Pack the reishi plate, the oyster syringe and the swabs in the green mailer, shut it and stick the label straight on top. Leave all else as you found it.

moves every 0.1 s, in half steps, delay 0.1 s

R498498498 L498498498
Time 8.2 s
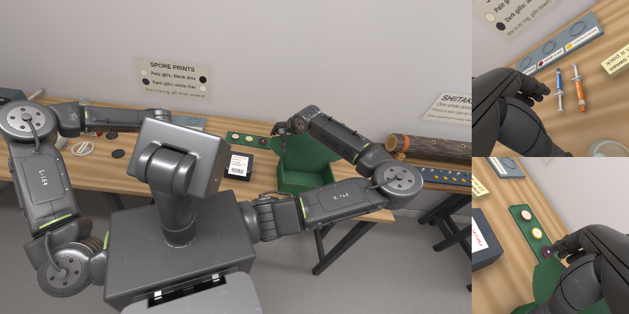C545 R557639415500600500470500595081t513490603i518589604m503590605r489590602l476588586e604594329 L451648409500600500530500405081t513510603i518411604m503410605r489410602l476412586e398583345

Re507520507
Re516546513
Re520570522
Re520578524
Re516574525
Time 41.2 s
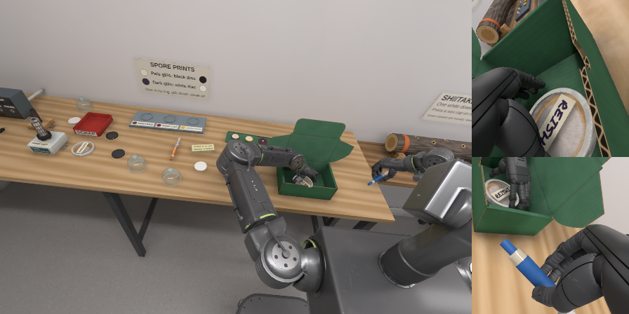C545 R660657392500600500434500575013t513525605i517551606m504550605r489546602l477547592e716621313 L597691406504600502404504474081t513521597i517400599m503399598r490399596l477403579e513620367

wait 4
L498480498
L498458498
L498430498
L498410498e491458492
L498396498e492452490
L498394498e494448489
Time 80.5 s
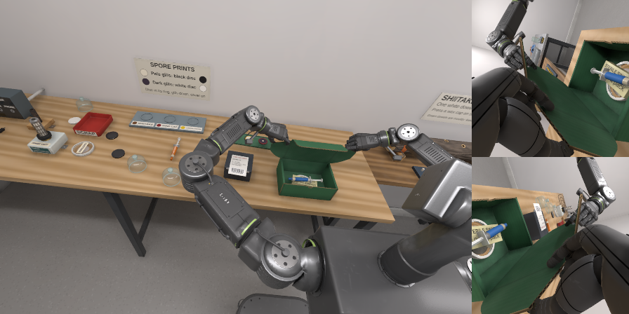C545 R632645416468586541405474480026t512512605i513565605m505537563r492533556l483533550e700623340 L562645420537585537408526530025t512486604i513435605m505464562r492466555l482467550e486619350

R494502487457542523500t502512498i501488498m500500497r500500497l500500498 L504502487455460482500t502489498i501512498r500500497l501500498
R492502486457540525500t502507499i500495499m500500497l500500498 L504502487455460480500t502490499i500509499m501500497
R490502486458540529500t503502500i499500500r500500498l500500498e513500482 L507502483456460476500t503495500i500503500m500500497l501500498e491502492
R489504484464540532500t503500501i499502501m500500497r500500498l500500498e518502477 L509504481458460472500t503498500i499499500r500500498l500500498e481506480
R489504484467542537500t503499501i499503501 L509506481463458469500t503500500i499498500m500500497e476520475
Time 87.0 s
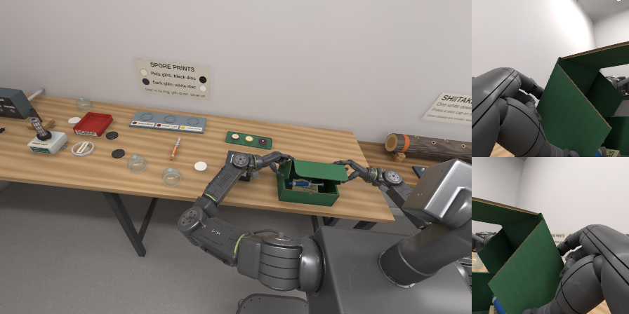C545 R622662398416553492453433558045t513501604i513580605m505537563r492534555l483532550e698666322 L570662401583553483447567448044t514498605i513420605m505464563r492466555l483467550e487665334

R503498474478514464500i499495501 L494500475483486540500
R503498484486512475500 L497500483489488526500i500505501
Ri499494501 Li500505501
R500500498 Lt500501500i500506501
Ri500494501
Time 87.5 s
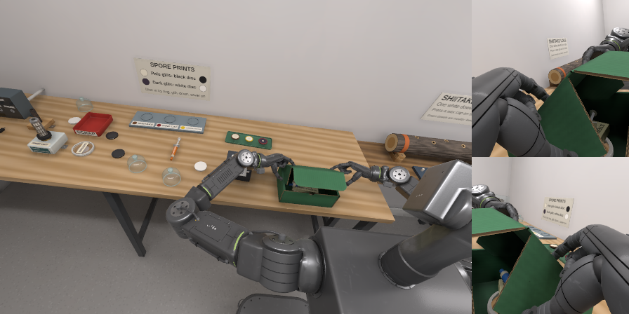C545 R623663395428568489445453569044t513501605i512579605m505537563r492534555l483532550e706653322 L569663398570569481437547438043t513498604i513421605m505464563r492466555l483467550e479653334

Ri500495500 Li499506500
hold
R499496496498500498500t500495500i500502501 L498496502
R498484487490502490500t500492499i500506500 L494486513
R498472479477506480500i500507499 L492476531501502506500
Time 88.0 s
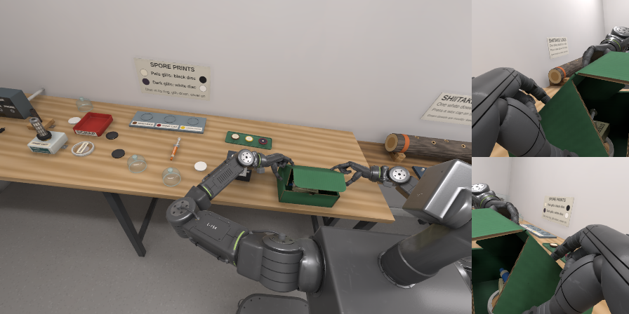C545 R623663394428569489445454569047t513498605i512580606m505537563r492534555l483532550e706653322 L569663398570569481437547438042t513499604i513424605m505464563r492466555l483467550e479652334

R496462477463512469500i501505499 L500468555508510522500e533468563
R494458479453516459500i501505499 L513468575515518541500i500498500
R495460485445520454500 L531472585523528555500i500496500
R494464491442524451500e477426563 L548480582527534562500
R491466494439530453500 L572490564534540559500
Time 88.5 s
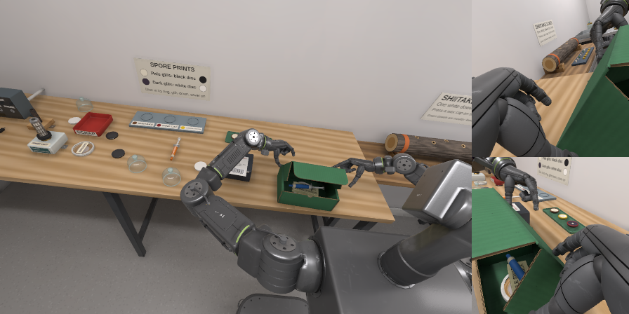C545 R622656390446579472445493583056t513493604i513587604m505537563r492534555l483532550e708640327 L571658412550585481420535451042t513499604i512424606m505464563r492466555l483467550e488646348

R487470496443536453500i500499500e459422568 L591498545539546554500
R481474494451546459500e461414556 L607508527542552548500e625448571
R477480494462558465500i500498501e467404539 L615516519541554542500e626442557
R475486491478568478500e481416517 L608528509536548535500
R475494489492570486500 L595542503530538526500
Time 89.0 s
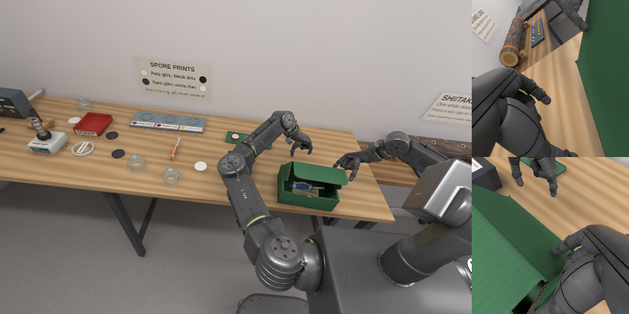C545 R619650389458580456480539590057t513493604i513588604m505537563r492534555l483532550e701622339 L590660422510599496401510491043t513499604i512423605m505464563r492466555l483467550e514634367

R479498490503560494500i499497501 L574558495520524516500
R483500493506544499500 L554566491511512508500
R489500496506526501500i499500500 L534562490
Ri500501500 L522550492
L511530494
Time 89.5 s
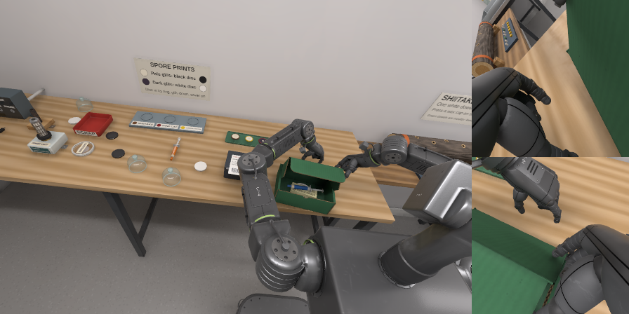C545 R615650388448581474514538591056t512492604i512585605m505537563r492534555l483532550e700614339 L604672421500600506400500505043t513499604i512423605m505464563r492466555l483467550e529634370

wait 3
Rt501501500
Rt501503500
Rt501504501
L496498497
hold
hold
Rt501501500
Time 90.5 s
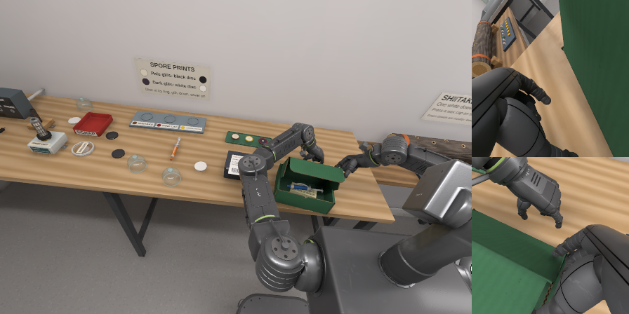C545 R615650388448581474515538591053t513496604i512585605m505537563r492534555l483532550e700614339 L605675421500600507400500505043t513499604i512423605m505464563r492466555l483467550e529636370

L498498498
hold
R503498496 L494498499498502500500
R517498495 L481498505486502501500
R536498490t501500500 L468498510473502501500e533480508
R549498478496494499500t499497500 L461498513465502502500e547472508
R553498463490486498500 L463498512465502502500e554472504
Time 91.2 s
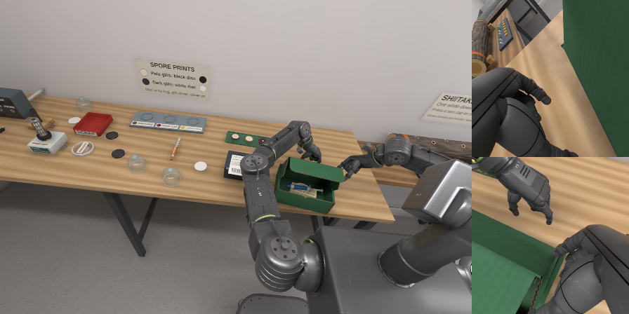C545 R619650387448581474515538591053t514496604i512585605m505537563r492534555l483532550e702615337 L601675422500600497400500506043t513499604i512423605m505464563r492466555l483467550e531636370

R552498434478470496500t499497500e530494457 L477498506
R543502410473454493500e524478460 L488498500
R515518393480438488500e513476474 L494498497498500502500
R484538387495426483500e499478496
R454560394512422480500e482480521 L496498497
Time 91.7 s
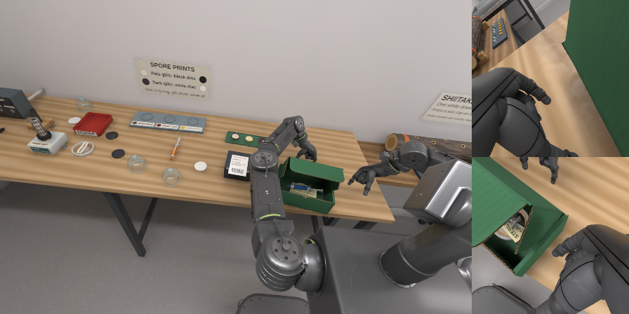C545 R628652370463579451491550586056t512492604i512585605m505537563r492534555l483532550e708613328 L598675423499599484400500507043t513499604i512423605m505464563r492466555l483467550e538632371

R434570405524422478500
R421574421531428475500
R411568441534438471500
R406552479537458466500e379464610
R406536512539476466500e354440602
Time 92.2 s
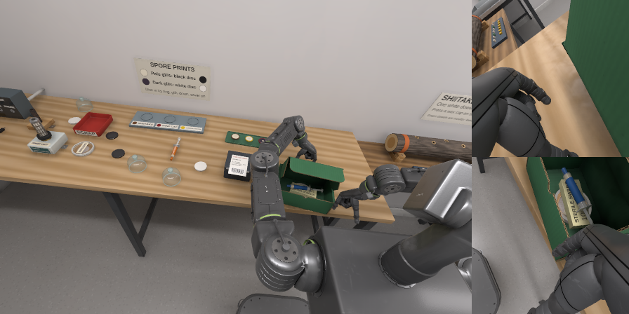C545 R615667354506591458454540580056t512492604i512585605m505537563r492534555l483532550e700609338 L598675423498599484400500507043t513499604i512423605m505464563r492466555l483467550e538632371

R423522531534490471500e359430572
R445514535526498478500e389438543
R473506536e438462517
R491502537507502495500
R503500537
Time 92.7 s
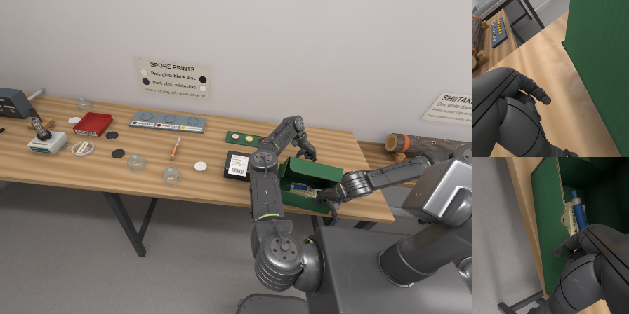C545 R602672361525594477455532584056t512492604i512585605m505537563r492534555l483532550e674597354 L597675423499599484400500507043t513499604i512423605m505464563r492466555l483467550e538632371

R507498538502500500500
R507498538
R506498536i500502499
R504500533
R505500531i500503499
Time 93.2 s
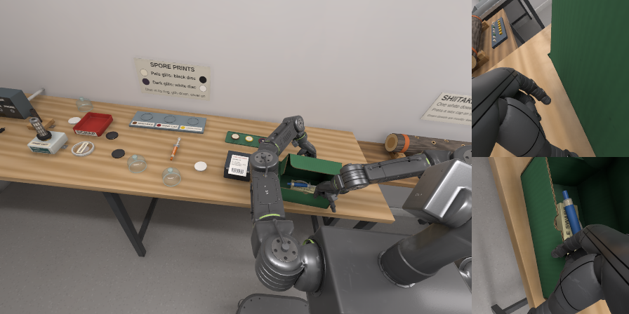C545 R603672369525594478455532584055t512492604i513583606m505537563r492534555l483532550e674598353 L597675423499599484400500507043t513499604i512423605m505464563r492466555l483467550e538632371

Ri500505498
R503498509i499506498
Ri499506498
Ri499506498
Ri500505498
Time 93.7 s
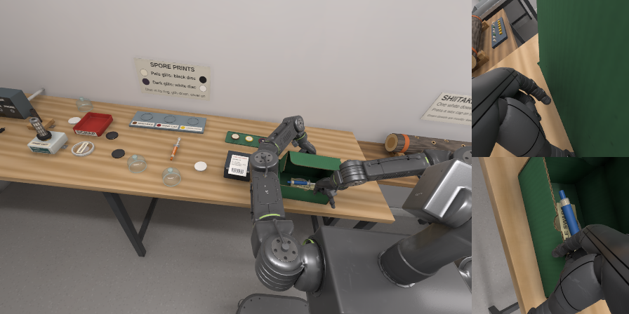C545 R604672373525594478456532584056t512492604i512585605m505537563r492534555l483532550e675599353 L597675423499599484400500507043t513499604i512423605m505464563r492466555l483467550e538632371

hold
hold
Ri500503499 L501498496t501499500
Ri500501500 L501498494
hold
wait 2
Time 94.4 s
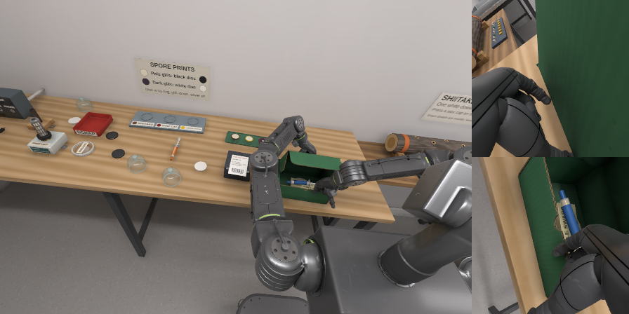C545 R604672373525594478456531584057t512493604i513586605m505537563r492534555l483532550e675599353 L598675423499599484400500507043t512499604i512423605m505464563r492466555l483467550e538632371

R511490484498502512500 L506500499500502500500
R524478470494506523500 L514500502502504500500t502499501
R543462455491510537500i500499500 L524498502502506498500
R557446453488518543500i500499500 L527496497504508499500t500500501
R568424472490530533500e606502407 L522498492t499500500e529488499
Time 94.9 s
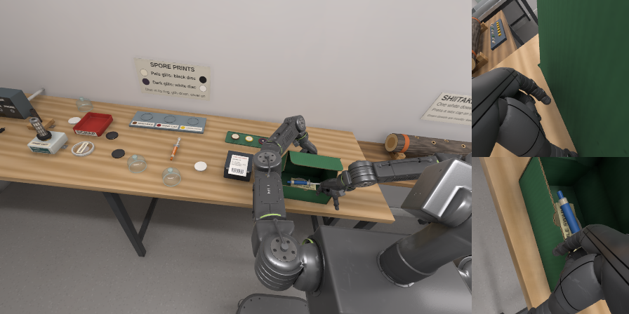C545 R607669369514596475454528584057t512493604i513586605m505537563r492534555l483532550e684600348 L600675424499599484400500509042t513498605i512423605m505464563r492466555l483467550e542631371

R573406499491544517500e574482416 L512498490502504500500
R572390531491556503500e542464434 L501498492
R563384556490566498500e512450453 L497498493
R540390582489570506500e487444479
R514404604489572516500e468452507
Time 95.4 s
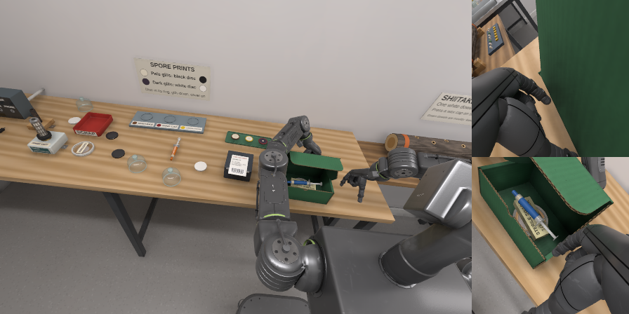C545 R622649370490595469480528594056t512493604i513586605m505537563r492534555l483532550e701596331 L603675423498599485401500512042t513498605i512423605m505464563r492466555l483467550e544630371

R487422618491568527500e456468531
R468444620494562533500e452484542
R455476602500546533500
R450506576505528529500
R453526546510512522500e483530536
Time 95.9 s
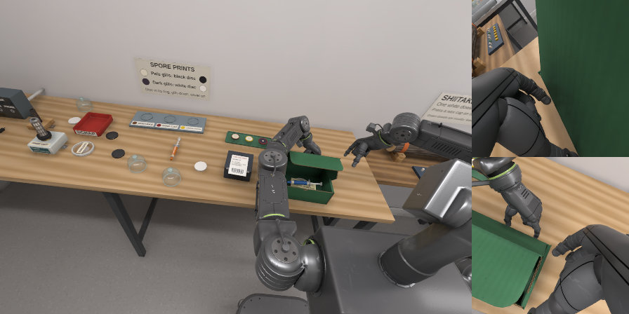C545 R619634394459588475519536591056t512493604i513586605m505537563r492534555l483532550e693590336 L603675423498599485401500512042t513498605i512423605m505464563r492466555l483467550e544630371

R461532525511504516500
R476524510508500510500
hold
hold
hold
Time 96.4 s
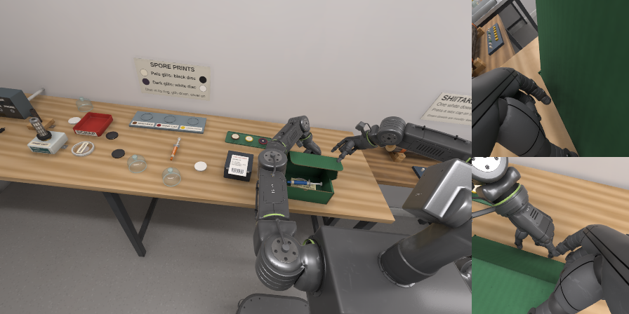C545 R612638401448583481520533592056t512493604i513586605m505537563r492534555l483532550e691594341 L603675423498599485401500512042t512498605i512423605m505464563r492466555l483467550e544630371

hold
hold
R497514495502500498500
R497528491504500499500 L497498493
R497538483511500498500
R496540477516500499500
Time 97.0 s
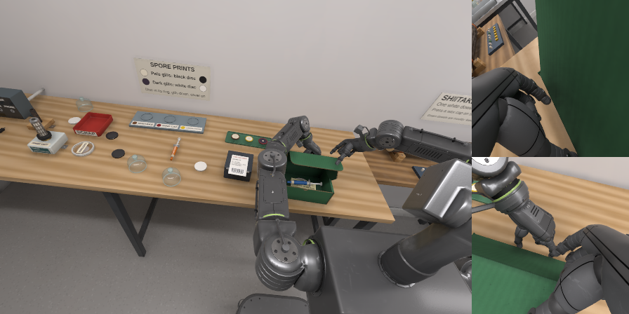C545 R612642400448584483520531593056t512493604i513586605m505537563r492534555l483532550e691595341 L603675423498599485401500512042t512498605i512423605m505464563r492466555l483467550e544630371

R495540471525498498500 L499500494
R493538468533496498500
R493536472543492498500
R492536478549490499500e524528492 L498498498
R492528488555488502500t499503501m500500501e525542494
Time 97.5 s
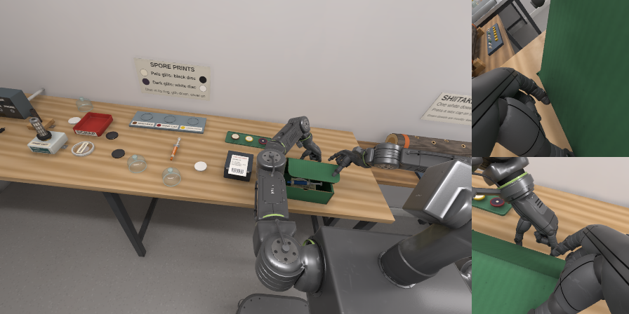C545 R611650395450587501518509598059t513490603i513586605m505537562r492534555l483532550e695598338 L603675422498599485401500512042t512498605i512423605m505464563r492466555l483467550e543630371

R492518497554486504500e525552496 Lt500498500i500503500m500500499
R496510501550488505500t499505501e523554496 Lt501493500i501508500m500500498r500500498l500500499
R497504504540490505500t499506502 Lt500501500i500499500m500500499r499500500l500500501
R497502504526494503500t499506502m500499501 Lm500500501r500500501l500500501
Rt499506502 Lm500500501r500500501l500500501
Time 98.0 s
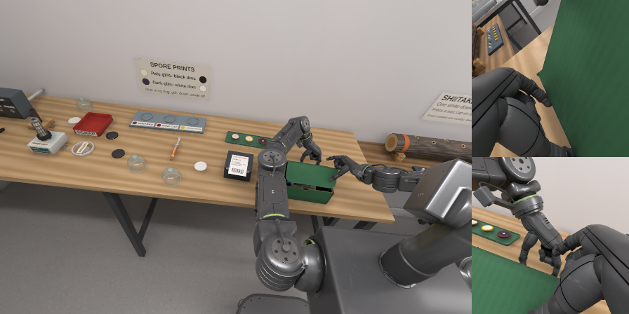C545 R610653396447580527509474596059t513490603i513586605m505537562r492534555l483532550e700607337 L603675423498599485401500512038t512496605i513426606m505464561r492466555l482467550e543630371

R498502502t499507502
hold
Rt499507502
Rt498507502
Rt498508502r500500501
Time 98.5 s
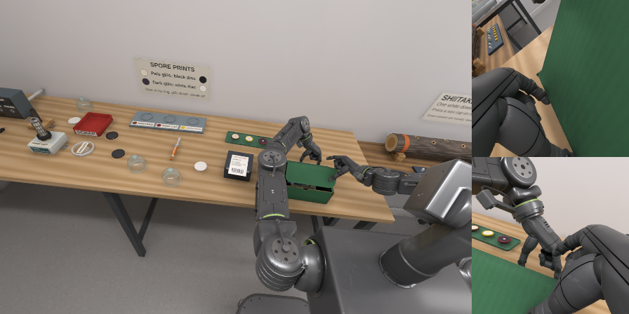C545 R610653396446579529508471595058t513491604i513586605m505536563r492534555l483532550e701609337 L603675423498599485401500512043t512499605i512423606m505464562r492466556l482467550e543630371

hold
L496500497
Rt499508502m499500500
hold
L496498497
Rr499500501
Rm500500499
R497502506508498501500t499508502
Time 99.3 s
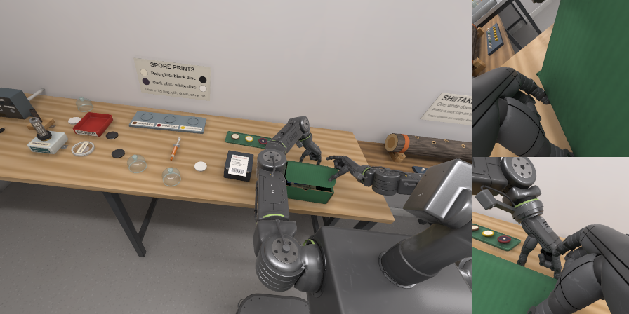C545 R610653396446579529508471595056t513492604i513586605m504536563r492534555l483532550e701609337 L603675423498599485401500512043t512499605i512423605m505464562r492466556l482467550e543630371

R498502510518494503500
R498506510527490507500m501500500
R499516506533490508500
R499528496531492506500 Lt502500500i501500500
R498538487528494503500t498507501r501499500 Lt502500499
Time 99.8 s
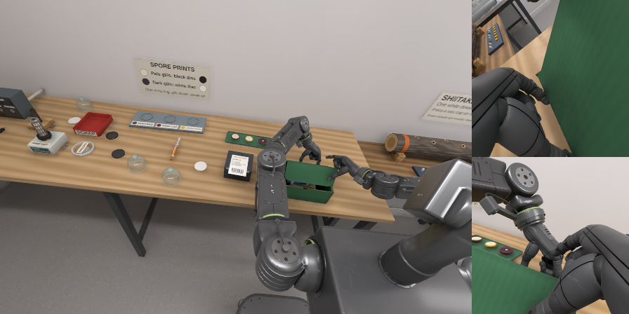C545 R610653397442573536505459591055t513493604i513586605m505537562r491534556l482532550e703615336 L602675423498599485401500512043t511499605i512423605m505464562r492466556l482467550e543630371

R497538481m500499501
R500536478r501500500
R507530475488500498500t498505501e507502493 Lt502499500
R515524472464500496500t497505501e508466487 Li501499499e506498501
R519518471445498492500t498503501e504432489
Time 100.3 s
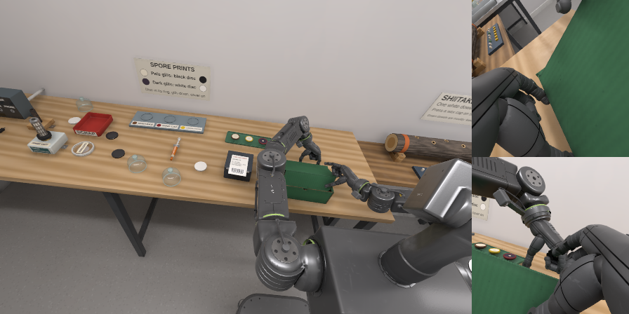C545 R610661393440569541502450587053t513496605i513586605m505537563r492533556l482532550e705625334 L603675423498599485401500512043t513499604i512423605m505464562r492466556l482467550e543630371

R517516473435496488500t499499500e495414495 Lt499500500i500499500
R510518477438496483500t501495499 Li500500501
R503532484448494474500t502495499
R500538490464494473500
R497536493480496476500
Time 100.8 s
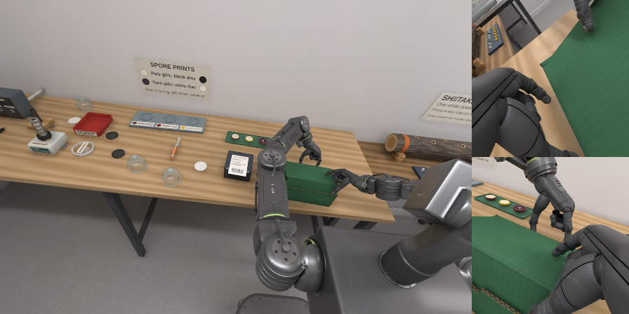C545 R613666387448585507497490599054t512495605i513586605m505536562r492534556l483532550e703609334 L603675423498599485401500512043t513498604i513422606m505464562r492466556l482467550e543630371

R499526496491498484500
hold
R498506498499500496500i498499500
hold
hold
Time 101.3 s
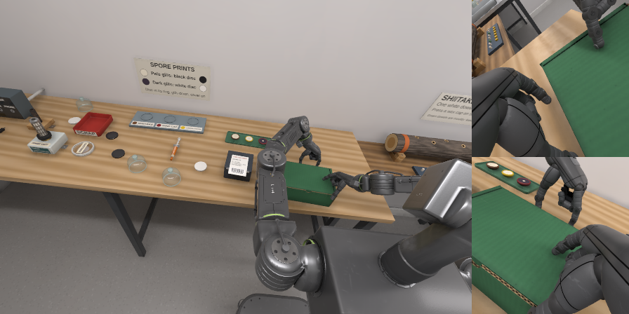C545 R613671386457590498494500600056t512493604i514587604m505536563r492534556l483532550e699604338 L603675423498599485401500512043t513499604i513423606m505464562r492466556l482467550e543630371

Ri498498500
R500490500 L498488500
R500470498i497497500 L498468502e512474502
R505446497502496500500i498496501 L486440501500498500500e491458503
R515426495506488499500i500500501 L464414496500496498500e457454500
